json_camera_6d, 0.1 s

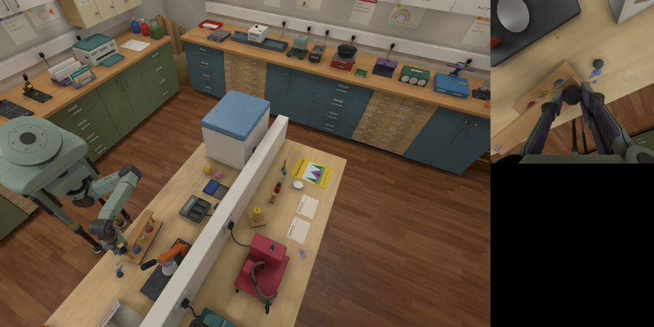R -614 427 1228, -1 64 77, -83 43 -36, 29. Base. Camera 1384, 1 -64 -77
{"arm": {"position": [-0.614, 0.427, 1.228], "rotation": [0.559, 0.641, -0.526, -0.829, 0.426, -0.363], "gripper": 0.029}, "base": [0.000, 0.000, 0.000]}

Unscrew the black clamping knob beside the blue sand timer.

{"arm": {"position": [-0.615, 0.426, 1.228], "rotation": [0.876, 0.376, -0.302, -0.483, 0.671, -0.563], "gripper": 0.023}, "base": [0.000, 0.000, 0.000]}
